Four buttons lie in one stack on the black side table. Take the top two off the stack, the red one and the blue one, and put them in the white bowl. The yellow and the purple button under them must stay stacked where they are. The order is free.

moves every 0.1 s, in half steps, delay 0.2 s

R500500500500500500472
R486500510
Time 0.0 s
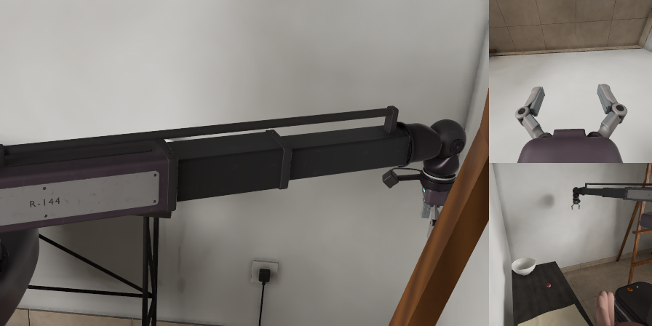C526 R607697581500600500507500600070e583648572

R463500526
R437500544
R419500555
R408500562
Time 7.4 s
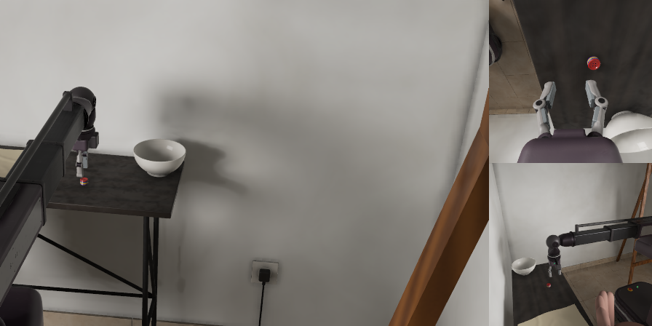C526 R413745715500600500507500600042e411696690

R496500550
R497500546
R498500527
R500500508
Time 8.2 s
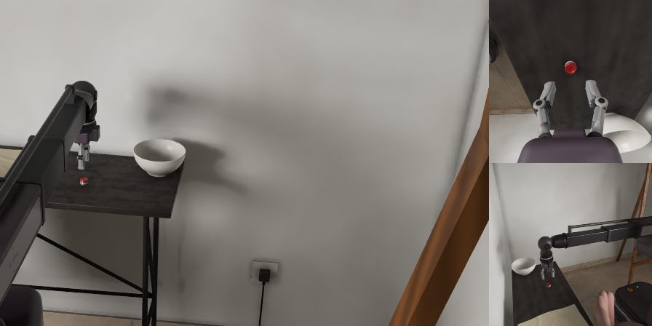C526 R412745726500600500507500600042e411696701

hold
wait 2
R500504500
R500518500e500518500
R500534500e500534500
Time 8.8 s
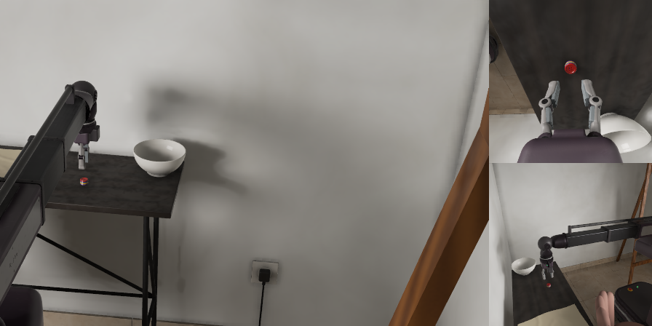C526 R412745726500600500507500600031e411696701

R500546500e500542500
R500548500e500544500
R500542500e500542500
R500528500e500528500
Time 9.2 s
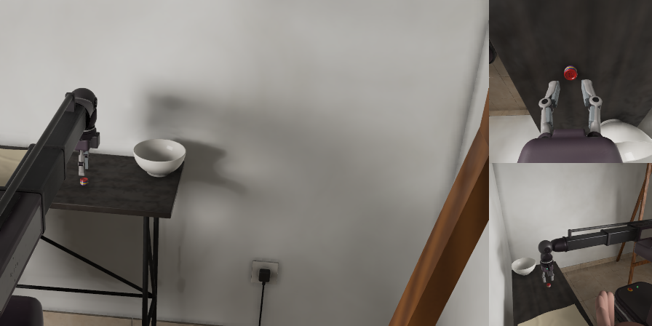C526 R412752726500600500507500600031e411703701

hold
hold
hold
hold
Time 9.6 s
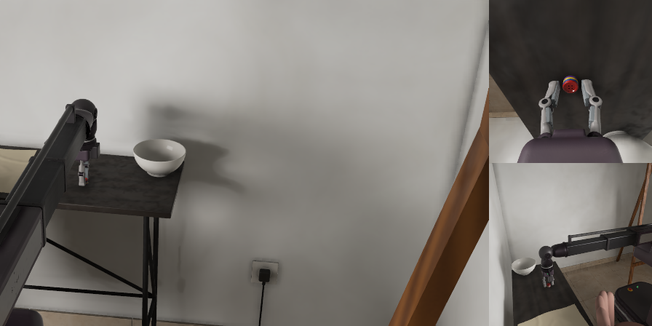C526 R412758726500600500507500600031e411709701

R502500500500500500486
hold
hold
hold
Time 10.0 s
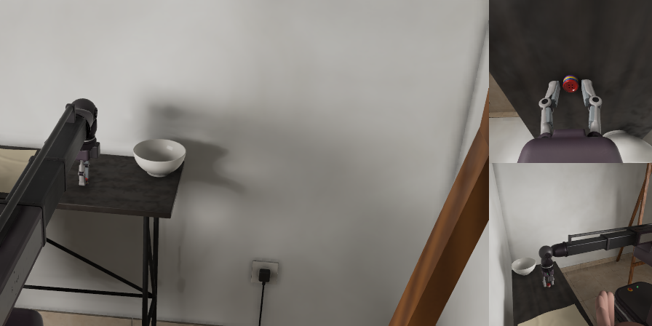C526 R412758726500600500507500600028e411709701

hold
hold
R500496500500500500493
R500484500500500500504e500484500
R500468500e500468500
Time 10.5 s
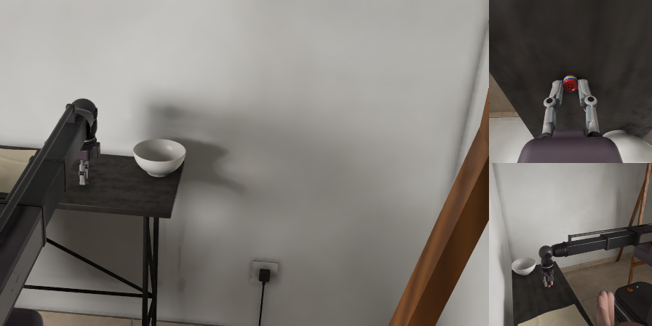C526 R412758726500600500507500600021e411709701

R500452500e500460500
R500444500e500456500
R500442500e500456500
R500444500e500456500
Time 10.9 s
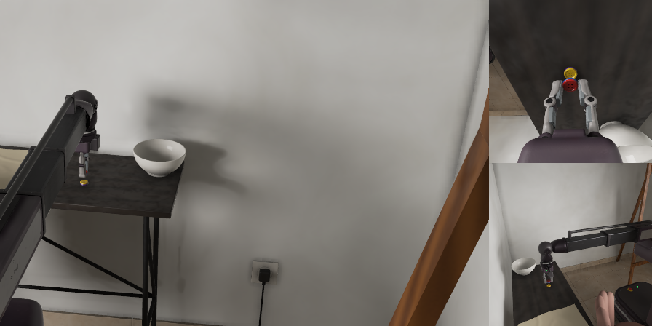C526 R412750726500600500507500600021e411703701

R500446500e500456500
R500454500e500456500
R500470500e500470500
hold
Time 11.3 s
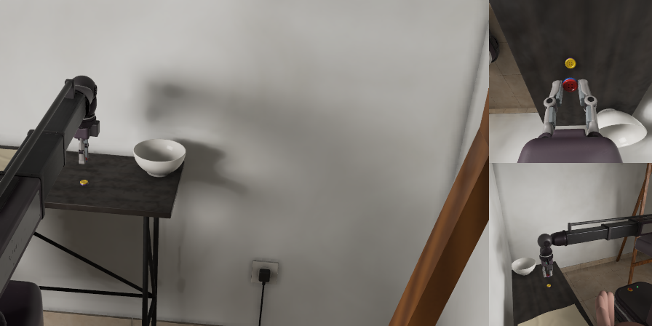C526 R412740726500600500507500600021e411693701

hold
hold
hold
R523500511
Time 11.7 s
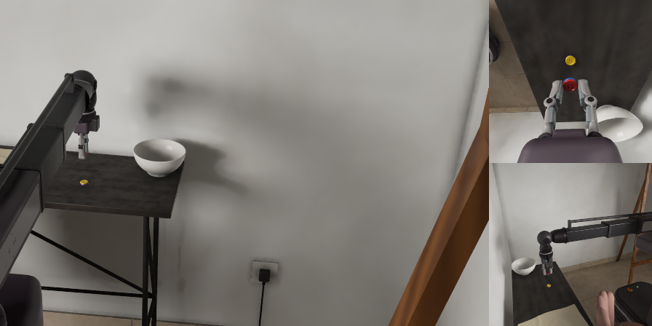C526 R412738726500600500507500600021e411689701

R547500523
R570500532
R579500538
R587500542
R587500544
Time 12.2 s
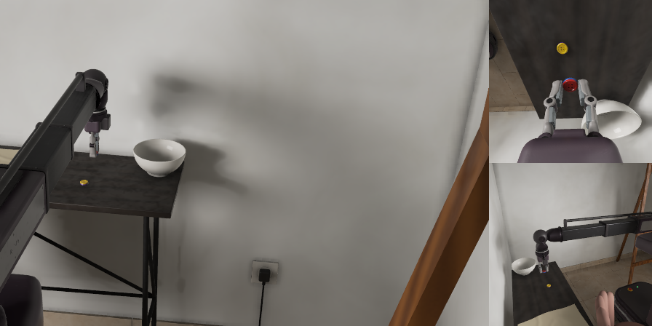C526 R421738730500600500507500600021e419689705

R587500542
R585500543
R587500542
R584500541
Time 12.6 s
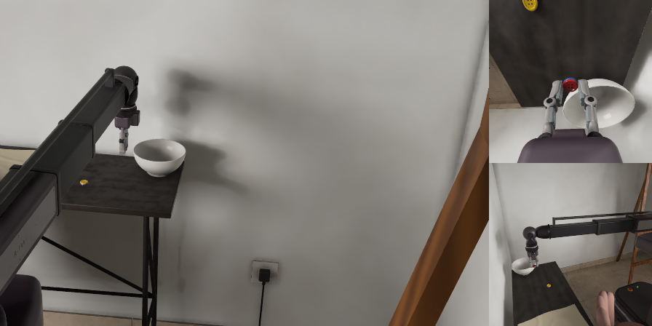C526 R440738739500600500507500600021e436689715

R572500534
R556500525
R529500516
hold
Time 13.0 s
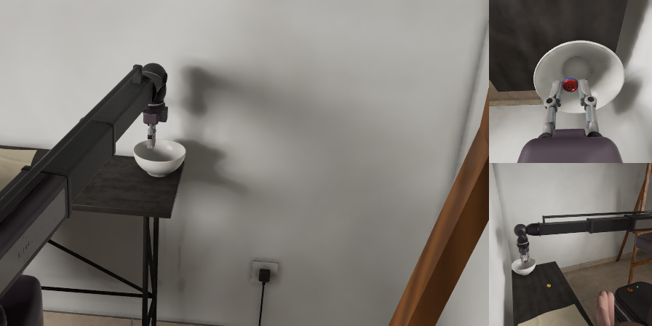C526 R458738748500600500507500600021e452689724

R500500500
hold
hold
R500510500e500510498
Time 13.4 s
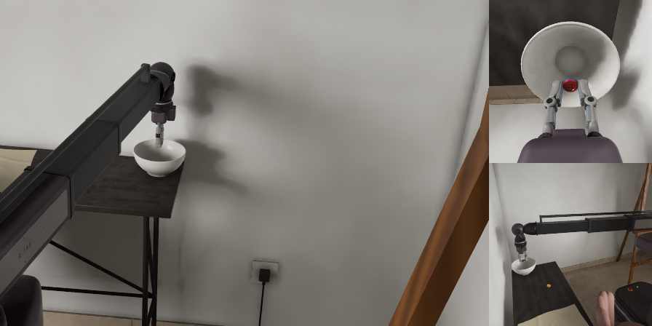C526 R461738750500600500507500600021e455689726

R500526498e500526498
R500542500e500538498
R500552500e500544500
R500558500e500544500
